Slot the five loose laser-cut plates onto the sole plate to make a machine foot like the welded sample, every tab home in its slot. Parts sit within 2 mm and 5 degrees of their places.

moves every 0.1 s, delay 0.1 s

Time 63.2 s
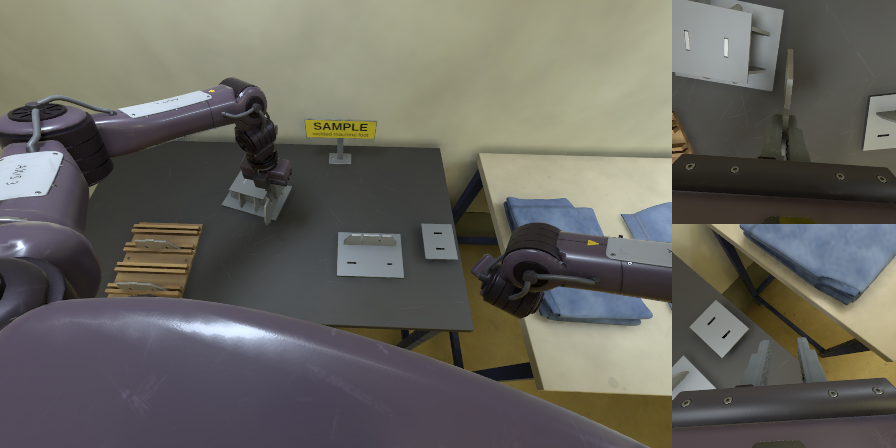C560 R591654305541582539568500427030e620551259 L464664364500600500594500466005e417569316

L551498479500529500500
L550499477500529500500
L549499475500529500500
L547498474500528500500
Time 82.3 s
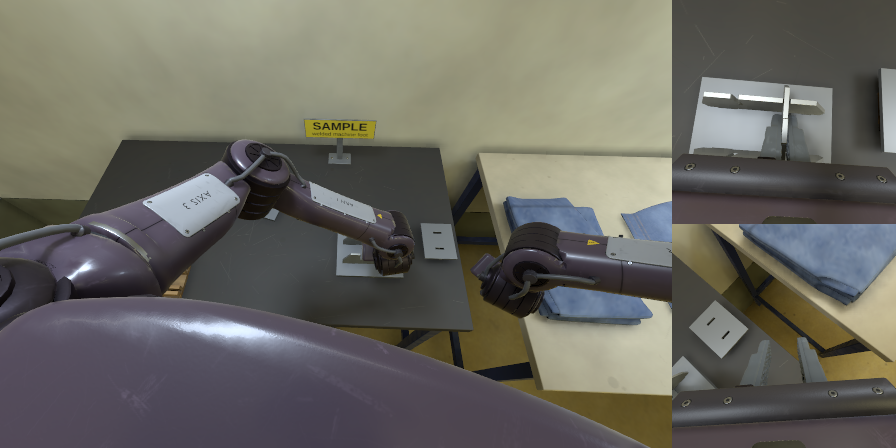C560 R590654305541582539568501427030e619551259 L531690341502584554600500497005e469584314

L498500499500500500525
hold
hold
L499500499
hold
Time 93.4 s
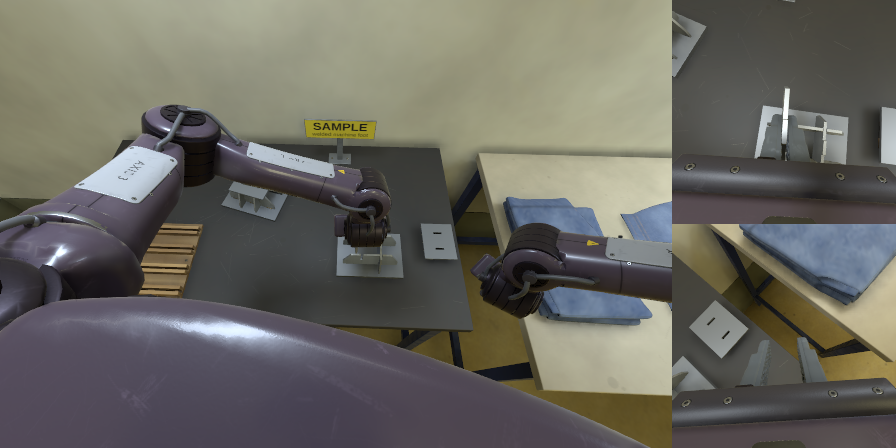C560 R590655305541582539568500427030e619551259 L517665343500583555600501499005e449576321

L507519493
L500515498500501499500
L498509499
hold
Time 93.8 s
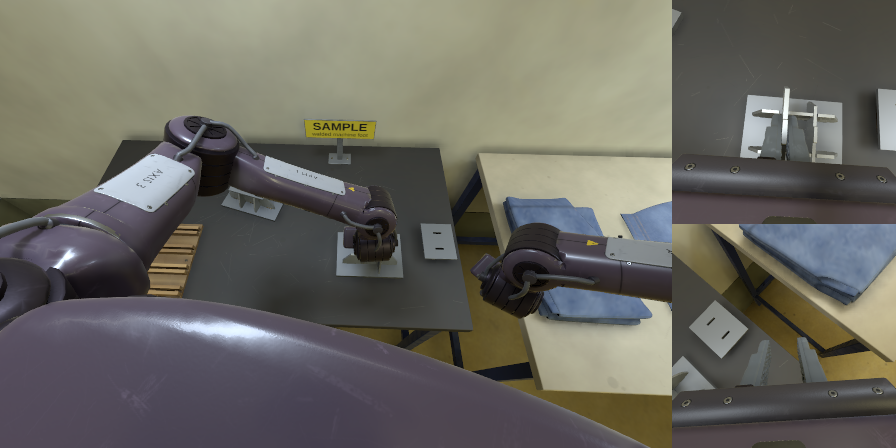C560 R590655305541582539568500427030e619551259 L519672341502583555600500497005e452578320

L499500499
hold
hold
hold
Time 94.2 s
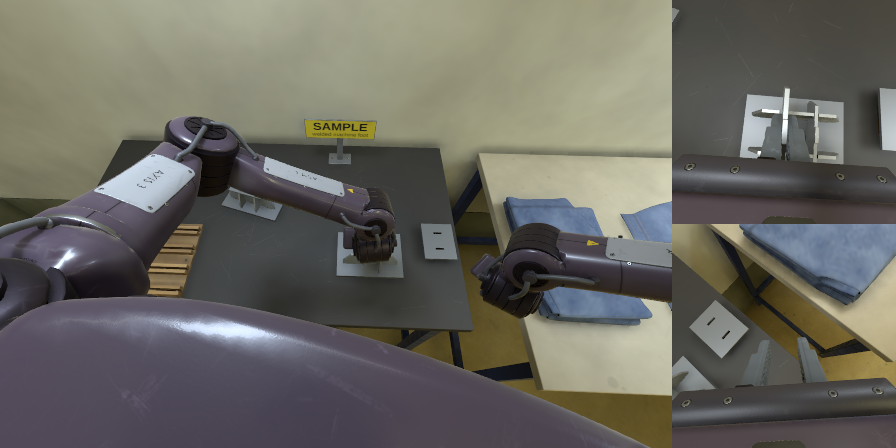C560 R590655305541582539568501427030e619551259 L519672341502583555600500497005e452578320

hold
L497499499
L497499500
hold
hold
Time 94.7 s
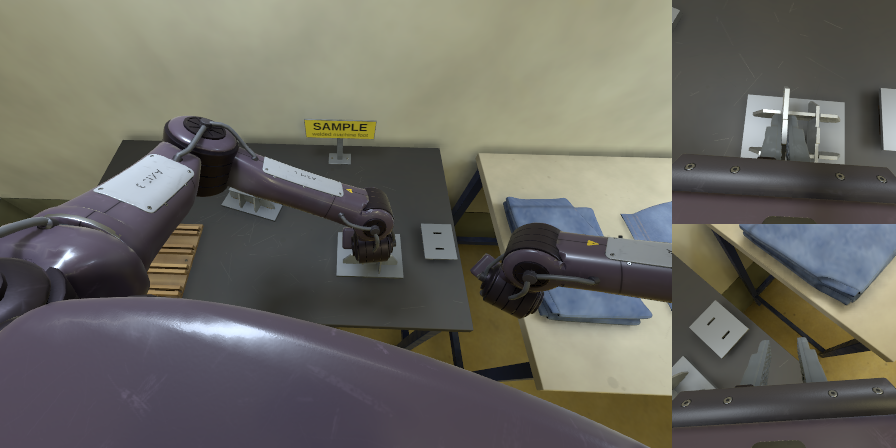C560 R590655305541582539568500427030e619551259 L519673341502583555600500497005e451578320

hold
L499501499
L499503498
L499504498
L499504499
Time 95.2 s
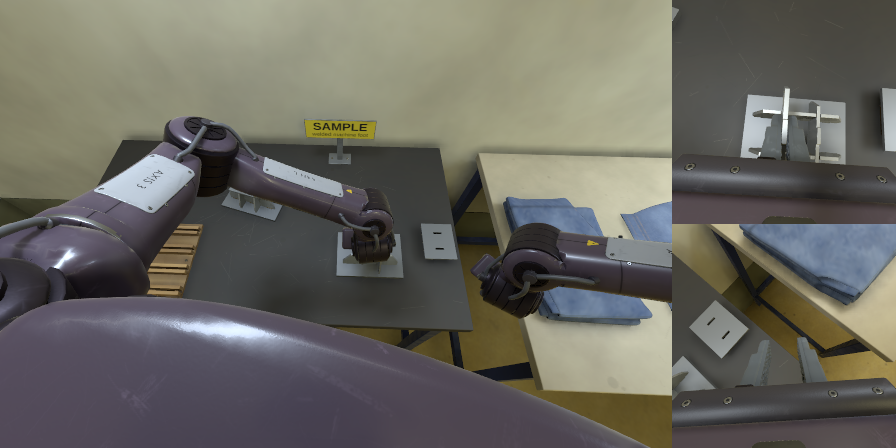C560 R590655305541582539568501427030e619551259 L519674341502583555600500497005e452578320

L498504499
L499505499
L499508499
L499511499
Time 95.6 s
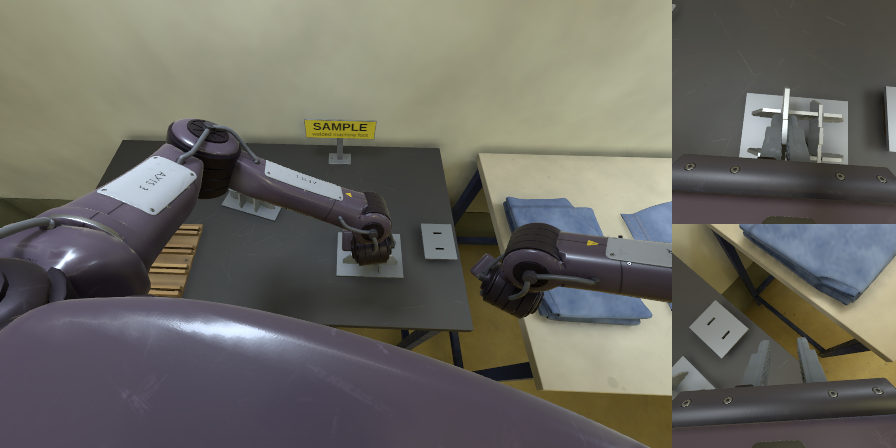C560 R590655305541582539568500427030e619551259 L519677341502583555600500497005e453579320

L499510499
L499509498
L499508499
L499507499
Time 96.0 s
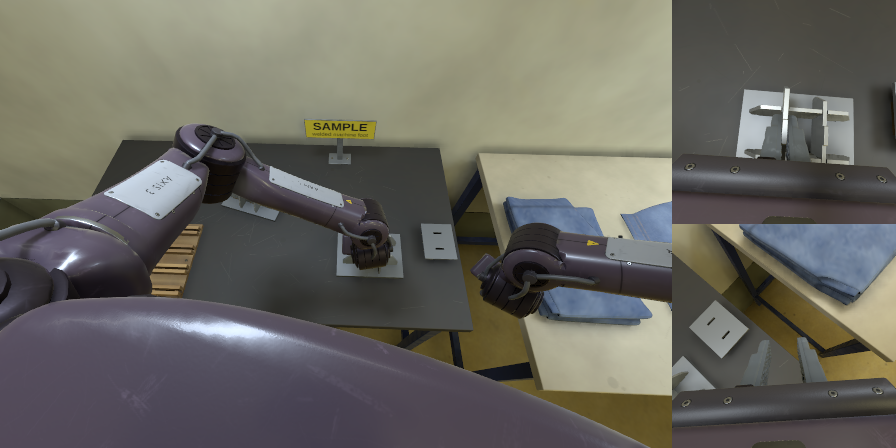C560 R590655305541582539568501427030e619551259 L519682341501583555600500497005e454581319

L498508499
L499510499
L499510499e508502498
L499509499
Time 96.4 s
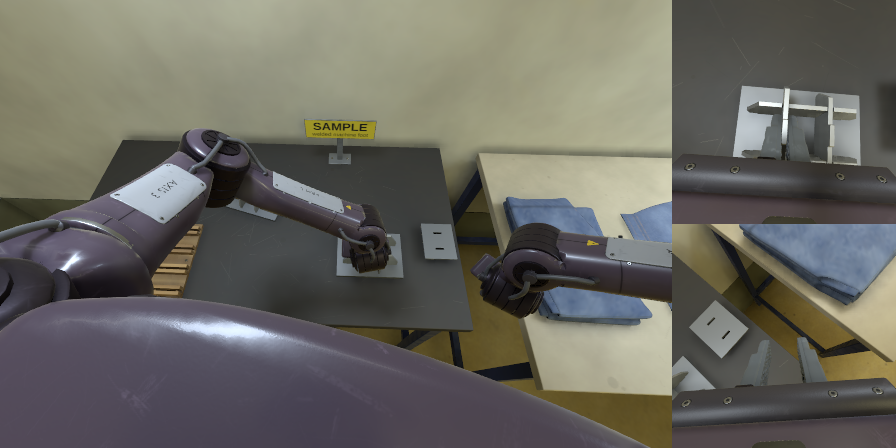C560 R590655305541582539568500427030e619551259 L519687341502583555600500497005e456582318

L499507499
L499505499
L499502499
hold
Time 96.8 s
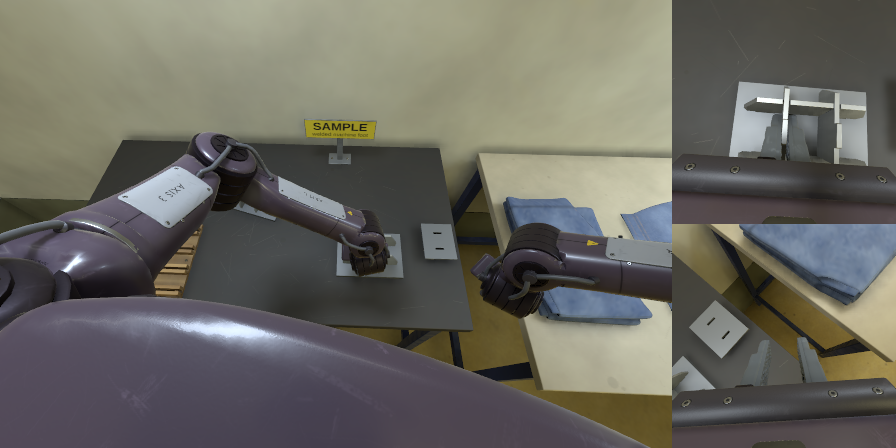C560 R590655305541582539568501427030e619551259 L519690342502583555600500497005e457583317

hold
L498500499500500500525
hold
hold
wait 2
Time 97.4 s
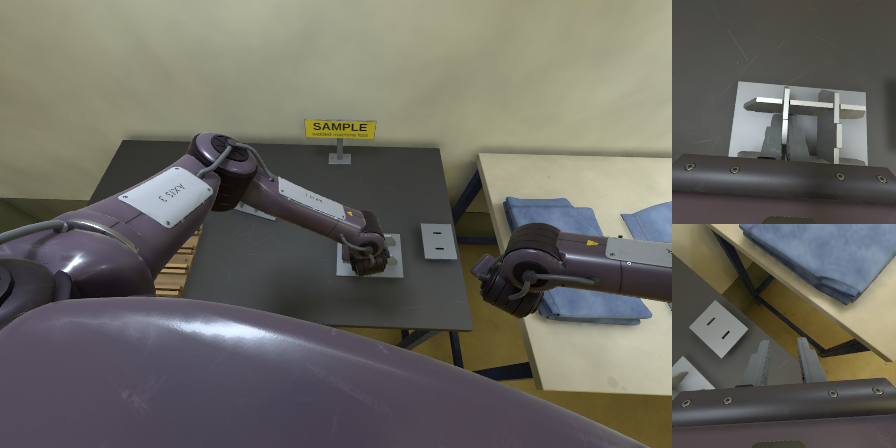C560 R590655305541582539568501427030e619551259 L519690341502583555600500497015e457583317

hold
hold
hold
L500494496
L499485491
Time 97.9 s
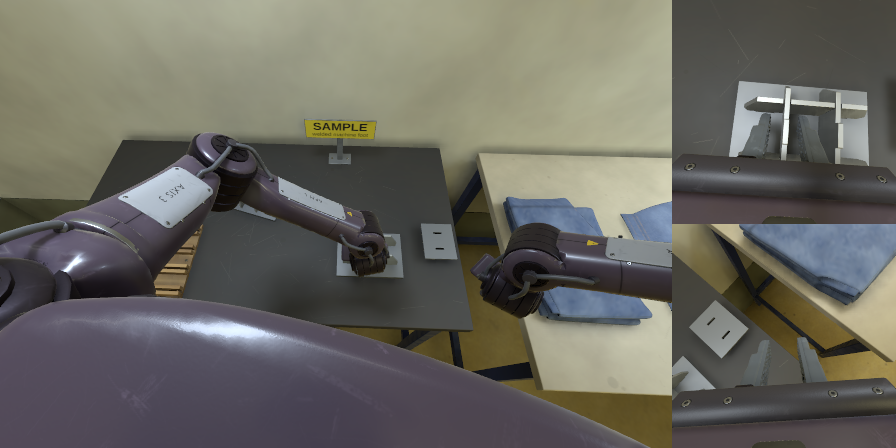C560 R590655305541582539568501427030e619551259 L519690341502583555600500497030e457583317

L498474490
L498464491
L490460495500498500500
L477462500500496500500
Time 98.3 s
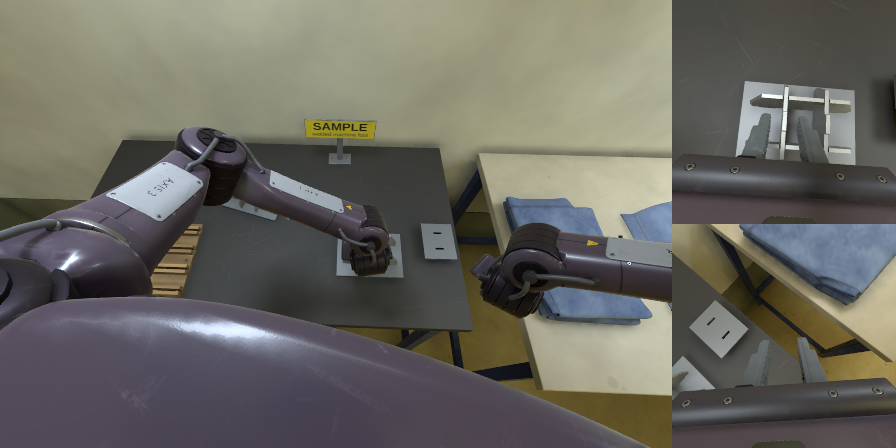C560 R590655305541582539568501427030e619551259 L518677337502583555600500497030e450580319

L464468503501495500500e472488504
L455477504501494501500e467487504
L450483505501493501500
L449485505501492500500
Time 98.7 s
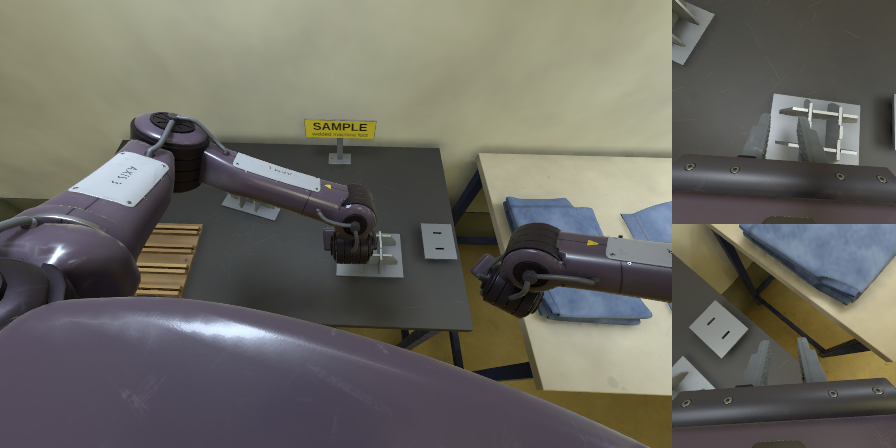C560 R590655305541582539568501427030e619551259 L502665339497583556600500505030e435575320

L450485505501492500500
L450485504500493501500
L454486503500493501500
L460487503501494500500
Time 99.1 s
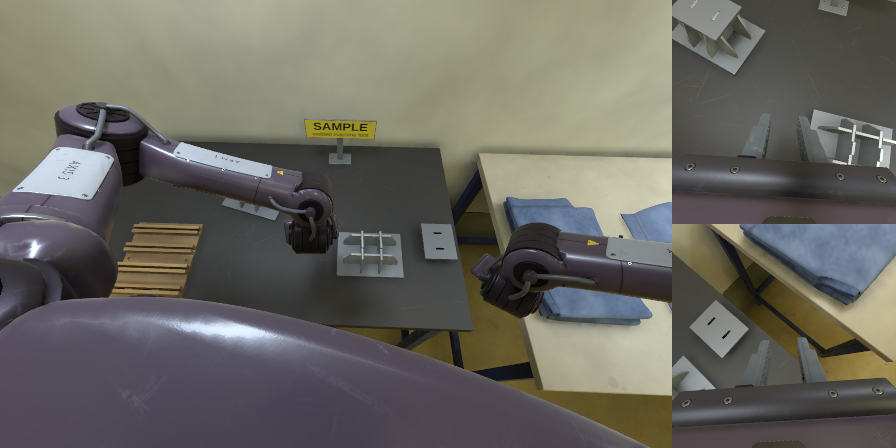C560 R591654305541582539568500427030e620551259 L480658341491582556599500516030e417569317

L469490503501496500500e474486490
L478493502500497501500e483489495
L487496501500498501500
L495498499
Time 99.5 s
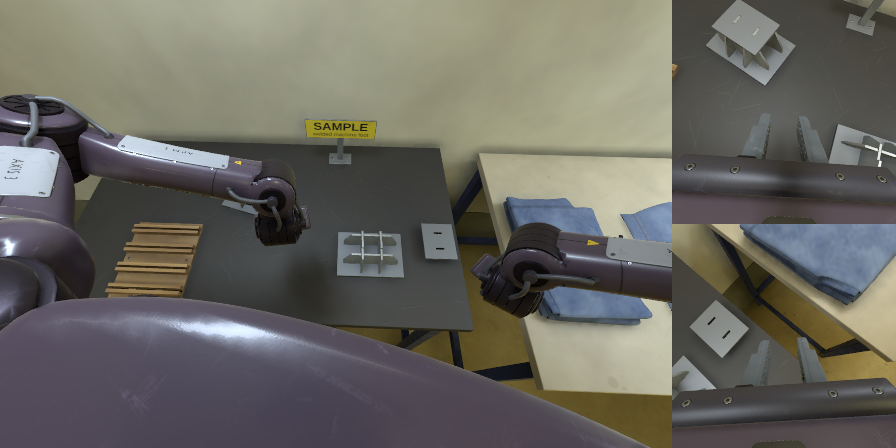C560 R591654305541582539568500427030e620551259 L468654342487582556598500522030e409564313

L499499499
hold
hold
hold
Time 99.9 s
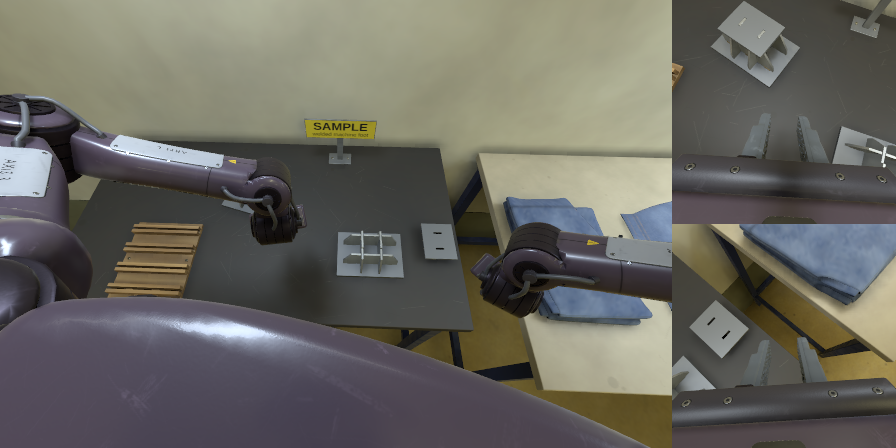C560 R591654305541582539568500427030e620551259 L467654342487582556597500523030e408564313

hold
hold
L501499499
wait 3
R499499499
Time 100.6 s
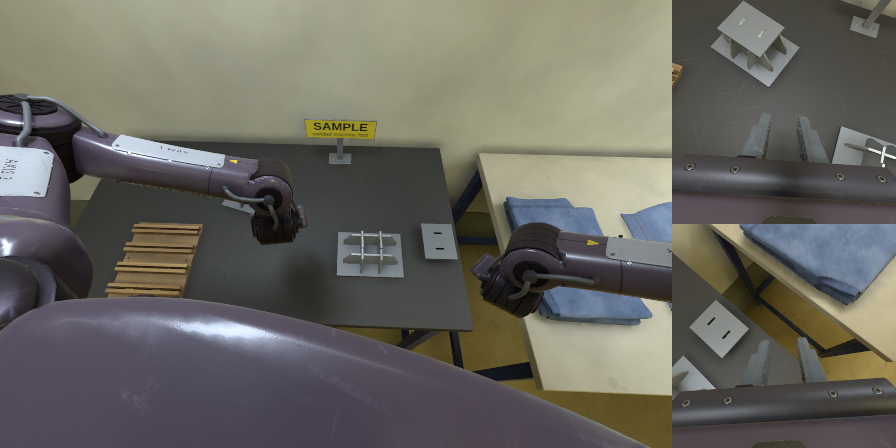C560 R591655305541582539568500427030e620551259 L468654342487582556597500523030e409564313

R496501500500499500500
R492504502499497501500e499505501
R487506505498495502500e500511498
R482508507497493503500e501512499
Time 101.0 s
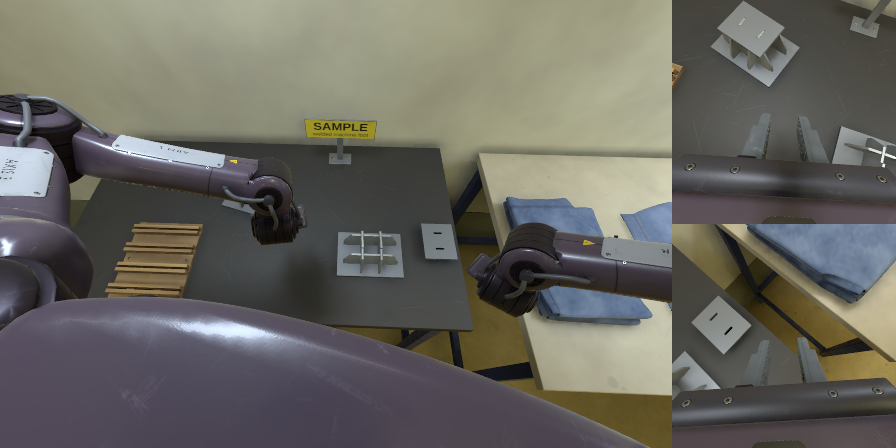C560 R587656307539583540571500430030e620554259 L468654342487582556597500523030e409564313

R477511509496491504500e499516499
R473512512496489505500e499518498
R471512514497488505500e499522496
R470512516498487506500e499524493
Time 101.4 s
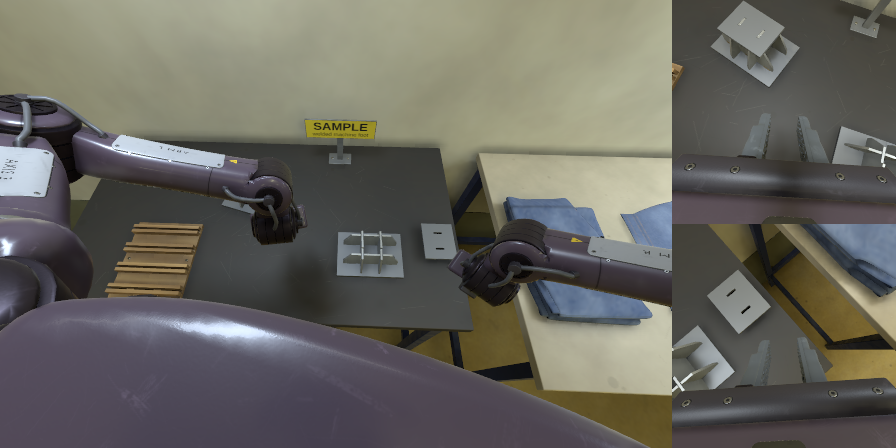C560 R576662312527588540581501442030e619562258 L468654342487582556597500523030e409564313

R470512517499486506500e498525492
R473510520500485505500e498526490
R476509521501485505500e497526488
R481508521502485505500e497526486
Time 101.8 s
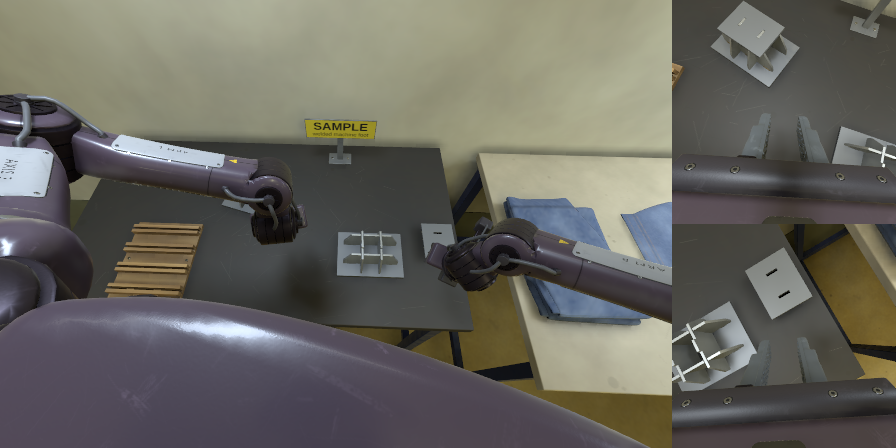C560 R564667321511590542592507461030e618573254 L468654342487582556597500523030e409564313

R488507522503486503500e497526484
R496507521504488501500e496525483
R502507520505489500500e496523482
R508507518506490499500e496521481
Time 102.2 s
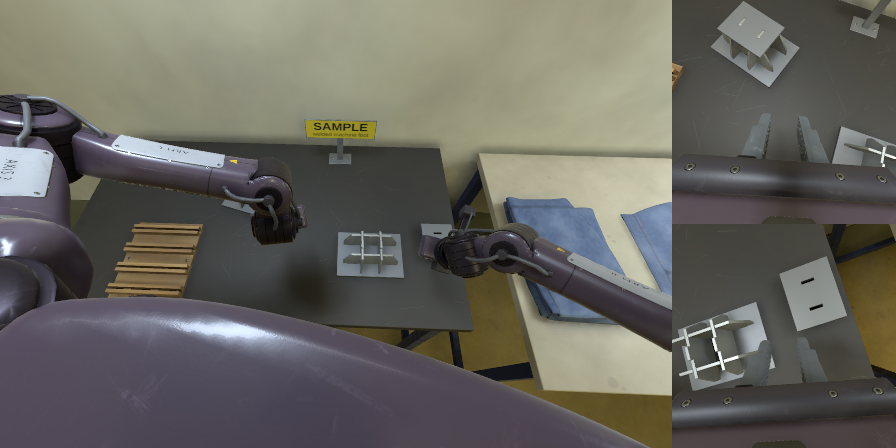C560 R561670331500588548597511480030e616584247 L468654342487582556597500523030e409564313

R514507515506491498500e496519481
R519508512506493496500e496517482
R521508508505494495500e496515484
R521508506504495495500e496512486
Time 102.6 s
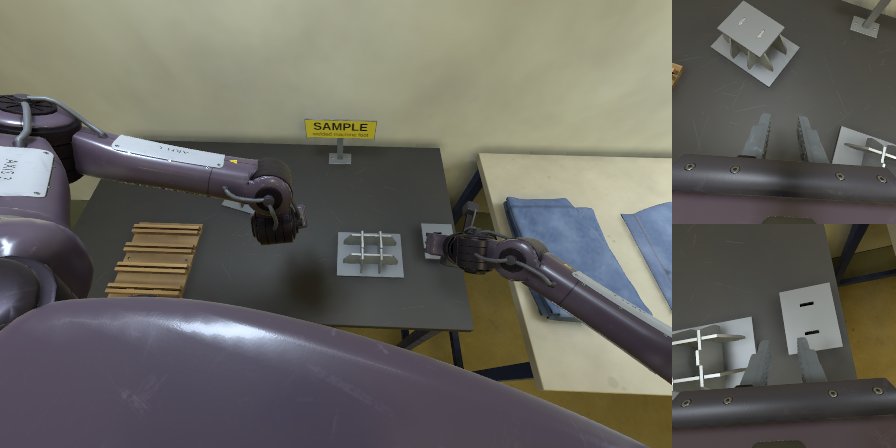C560 R568674337499584554599507492030e614591239 L468654342487582556597500523030e409564313

R520507504503496496500e496510488
R517505501503497496500e496508490
R513504500502498497500e497505493
R508502499501499498500e498503498
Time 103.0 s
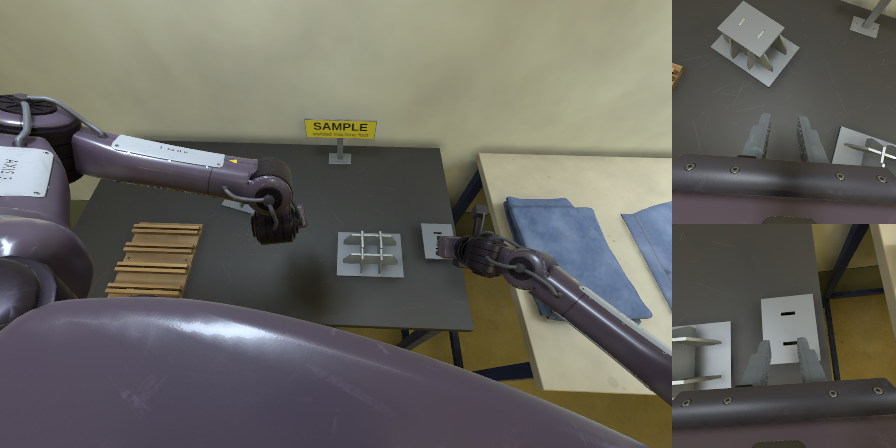C560 R576677338501582557600501497030e613595234 L468654343487582556597500523030e409564313

Re499502500
hold
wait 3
R499499500
hold
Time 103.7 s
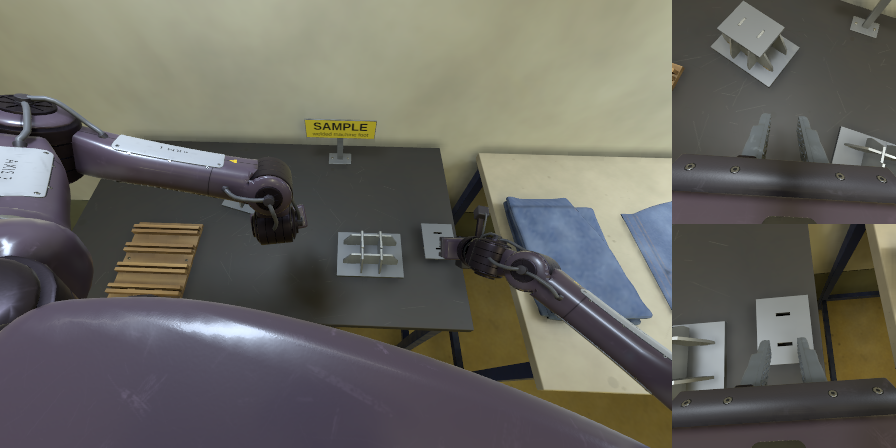C560 R577677338501582557600500497030e613595234 L468654342487582556597500523030e409564313

hold
R499499499500500500540
R499499499500500500540
R499499499500500500540
R500499499500500500540
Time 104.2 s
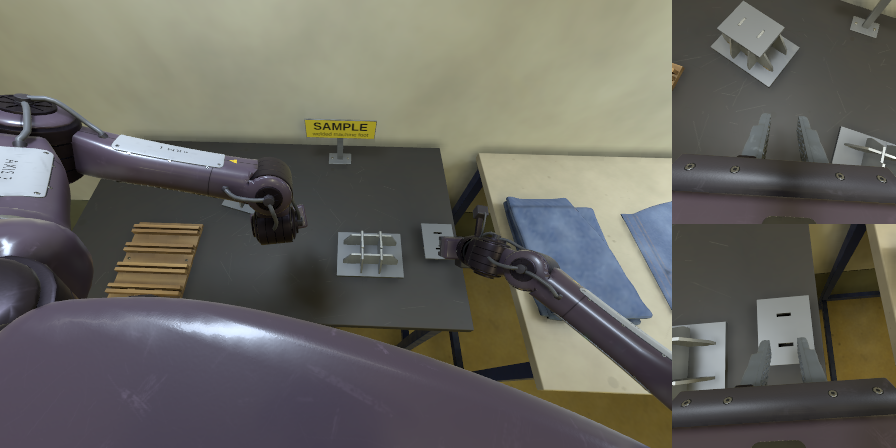C560 R577677338501582557600500497035e613595234 L468654342487582556597500523030e409564313

R500499499500500500540
R500500499500500500540
R500500499501500500540
R500499499501500500540
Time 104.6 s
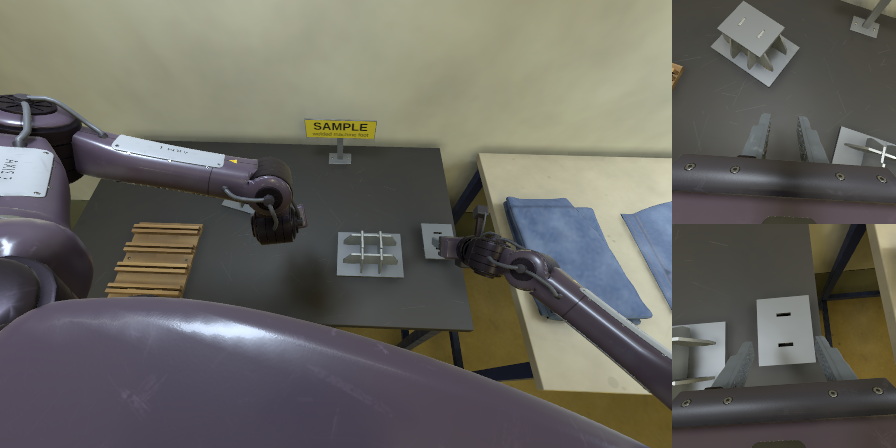C560 R577677338501582558600500497078e613595234 L468654342487582556597500523030e409564313

hold
hold
hold
hold
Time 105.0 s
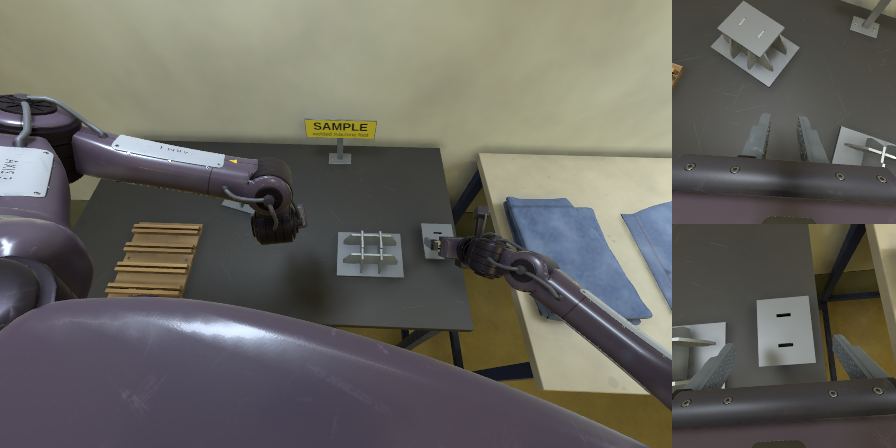C560 R577677338501582558600500497110e613595234 L468654342487582556597500523030e409564313

hold
R499506501
R499515504
R500523509500500499500
R501528513
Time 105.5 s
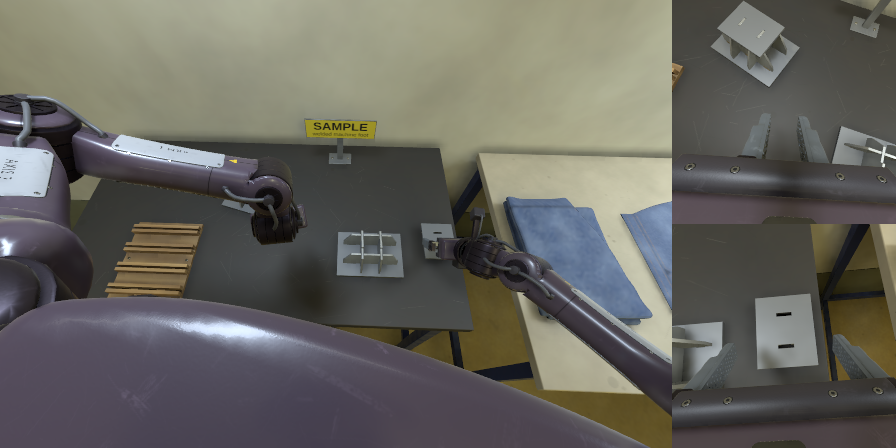C560 R577683341502582558600500497110e610598237 L468654343487582556597500523030e409564313

R500528514
R500524514
R500519513
R500515510
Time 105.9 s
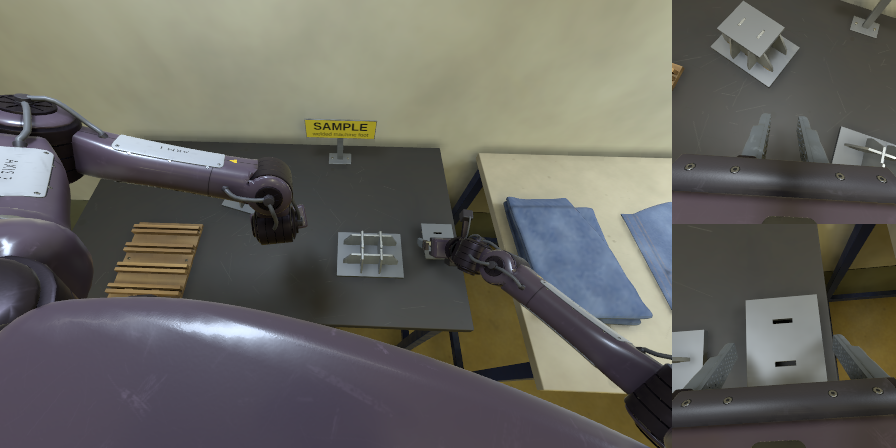C560 R577695347502582557600499497110e603602244 L468654342487582556597500523030e409564313

R500509506
hold
hold
R500499499500501500460
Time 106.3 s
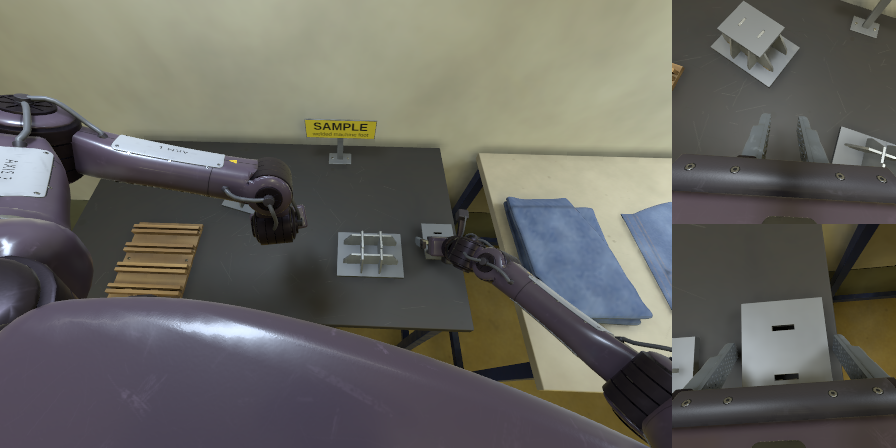C560 R577697349502582558600499497110e601603246 L468654342487582556597500523030e409564313

R500499499500501500460
R500499499500500500460
hold
hold
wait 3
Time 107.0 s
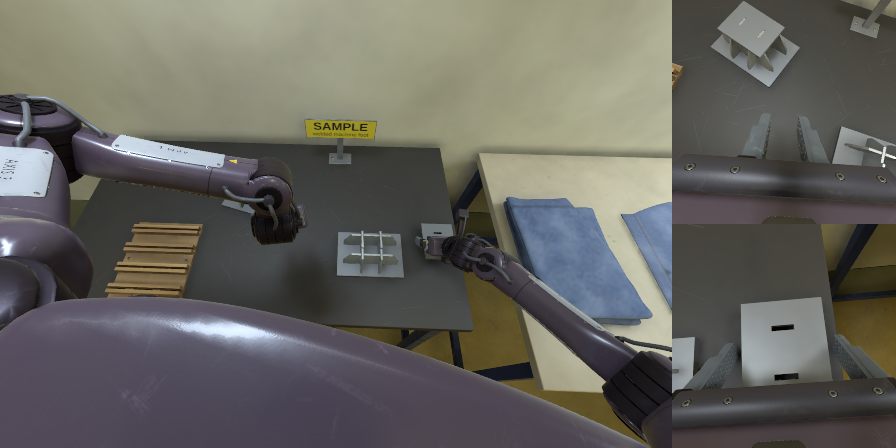C560 R577697349502582557600499497110e600603246 L468654342487582556597500523030e409564313

R500499499500500500460
R500499499500500500490
R500499499500500500490
R500494499500500500490
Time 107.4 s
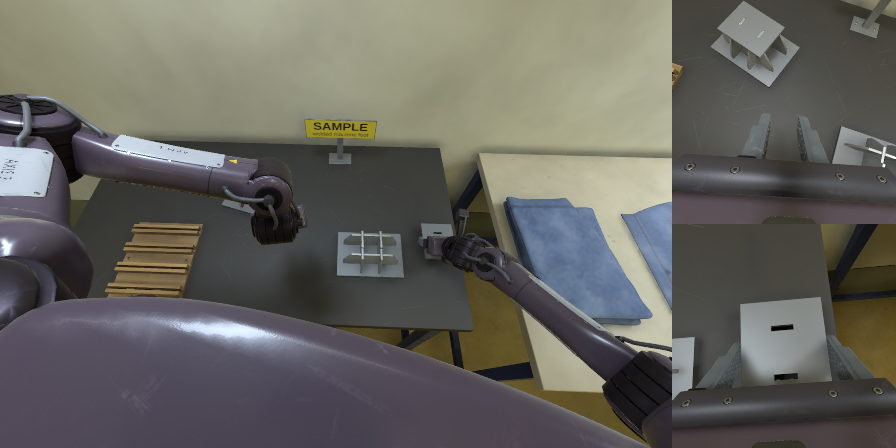C560 R577697349502582557600499497092e600603246 L468654342487582556597500523030e409564313

R500486499
R500480500
R500479499
R499485498
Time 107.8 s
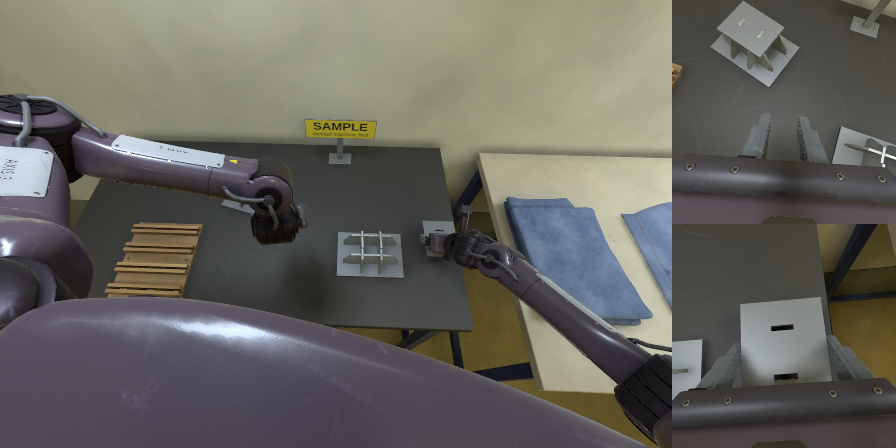C560 R577691349502582557600499497092e603601244 L468654342487582556597500523030e409564313

hold
hold
hold
hold
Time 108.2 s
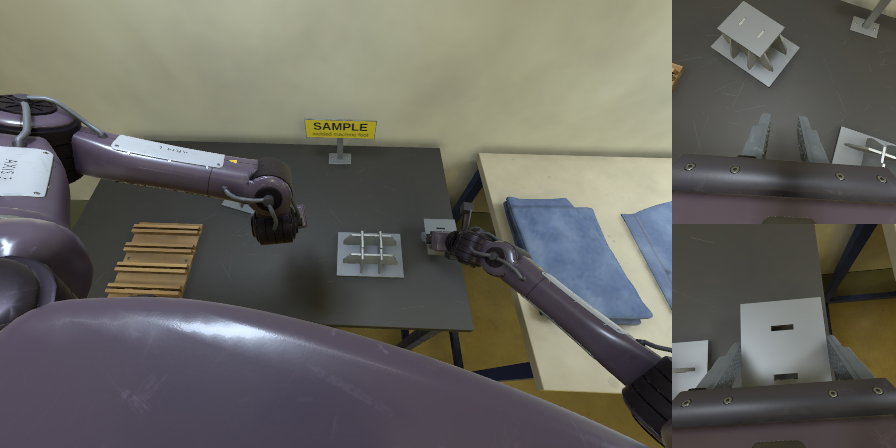C560 R577690349502582557600499497092e604601244 L468654342487582556597500523030e409564313

R500486499
R498474498501499500500
R493467498501494500500
R486468497500489500500
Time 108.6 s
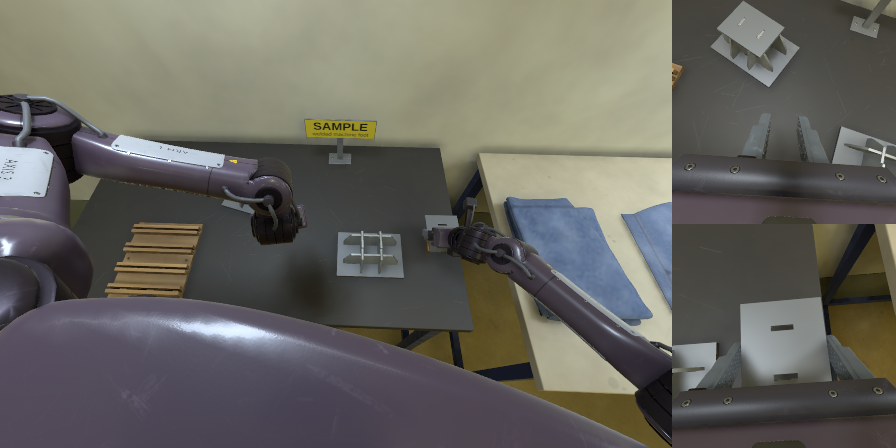C560 R575682348500582558600499501092e608598242 L468654342487582556597500523030e409564313

R481474497500485500500
R478484497500482500500
R476492496500481500500
R477495496501481500500
